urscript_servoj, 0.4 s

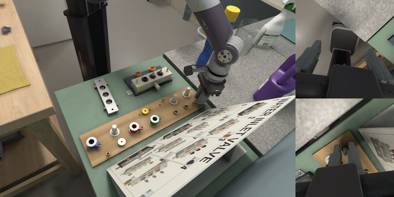R joints 5 78 11 39 0 53 -42, 608 -242 36, -1 0 -100, 60 -80 -1, 17. L joints -22 29 15 107 0 30 22, 411 49 186, 0 0 -100, 0 -100 0, 94. Torso joints 835. Base. Camera 580 -714 536, -22 57 -79, 87 49 11
servoj([0.0958, 1.3574, 0.1913, 0.6835, -0.0006, 0.9165, -0.7374]) # right
rq_move(210) # right
servoj([-0.3802, 0.5043, 0.2532, 1.8669, -0.0015, 0.5168, 0.3815]) # left
rq_move(0) # left
set_torso([0.835])
set_base([0.000, 0.000, 0.0000])

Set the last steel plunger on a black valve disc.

servoj([0.0956, 1.3664, 0.1904, 0.6776, -0.0005, 0.9113, -0.7371]) # right
servoj([-0.3801, 0.5051, 0.2530, 1.8660, -0.0013, 0.5176, 0.3812]) # left
set_base([0.000, 0.000, 0.0002])
